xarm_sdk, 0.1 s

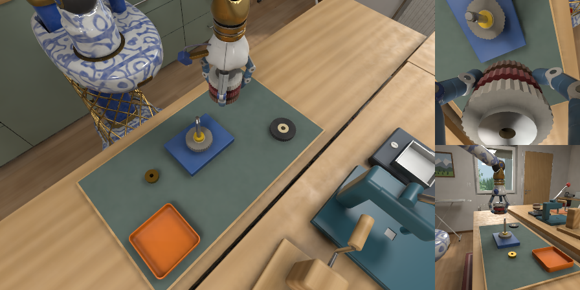R 517 107 971, 0 0 -100, -60 80 0, 68, tips 0 -42 146, 37 20 146, -36 20 146. Base. Camera 786 -190 1411, -33 35 -88, 69 72 2
arm.set_servo_cartesian([517.4, 106.5, 970.7, -179.7, -0.1, -142.9])
arm.set_gripper_position(405)
arm.move_thumb(0.0, -42.0, 146.4)
arm.move_index(37.0, 20.3, 146.3)
arm.move_middle(-35.8, 20.4, 146.0)
base.move(0.0, 0.0, 0.0)

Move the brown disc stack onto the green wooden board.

arm.set_servo_cartesian([515.9, 140.2, 951.4, -179.9, 0.1, -142.8])
arm.set_gripper_position(312)
arm.move_thumb(0.0, -29.3, 144.0)
arm.move_index(20.4, 10.2, 142.2)
arm.move_middle(-19.3, 11.5, 142.0)
base.move(0.0, -0.1, 0.0)
